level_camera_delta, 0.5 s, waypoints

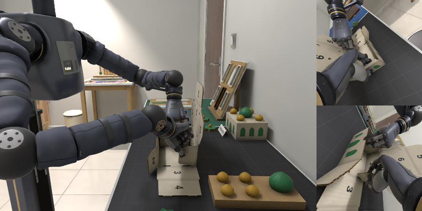R 80 334 691, 49 87 8, 15 -18 97, 0, tips 15 36 106, 20 49 107, 7 45 62, -10 43 55, -22 42 51. L 41 328 842, 1 99 12, 7 -12 99, 5, tips 17 -40 122, 24 -60 124, 6 -60 123, -10 -42 56, -22 -41 51. Base. Camera 378, 0 24 97, 100 2 0

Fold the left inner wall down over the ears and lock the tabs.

R499500501500500500501t505522486i504483485m500500500r499501500l500500500 L500497501469500502495t502472485i498513495m500511494r500500500l500500500
